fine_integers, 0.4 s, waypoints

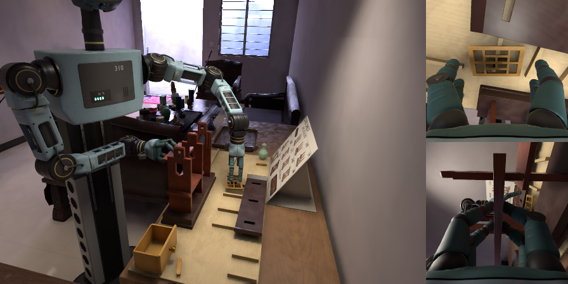R 249 182 176, 92 40 1, 2 -2 -100, 3, tips 19 -8 130, 19 11 130, -19 10 131, -19 -9 131. L 423 357 85, 0 0 -100, 59 -80 0, 112, tips 18 66 131, 19 -66 131, -19 -66 131, -19 66 131. Base. Camera 945 -483 628, -56 73 -39, 78 62 3
24924,18173,17590,-13856,8782,-9206,285,1863,-830,13021,1857,1074,13048,-1857,999,13081,-1857,-910,13081,42339,35712,8462,29824,9823,-4,11170,1845,6637,13134,1857,-6552,13098,-1857,-6604,13119,-1857,6642,13144,0,0,0

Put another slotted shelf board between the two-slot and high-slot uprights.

26025,18685,17659,-13849,8786,-9193,0,1863,1679,11516,1857,-2810,9961,-1857,-2995,9882,-1857,3040,9993,42326,35715,8469,29822,9824,-1,11170,1847,6633,13137,1857,-6648,13171,-1857,-6572,13126,-1857,6634,13150,-2,-7,-3
